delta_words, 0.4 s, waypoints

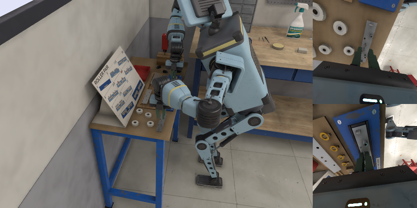R 118 918 1459, -5 98 -21, 98 0 -21, 4. L 32 904 1068, 1 100 0, 98 -1 -22, 20. Base. Camera 951, 1 61 79, 100 -1 0

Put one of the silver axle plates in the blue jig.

R down 2 tipaway 0 close 4 L away 1 tipaway 0 B500500500
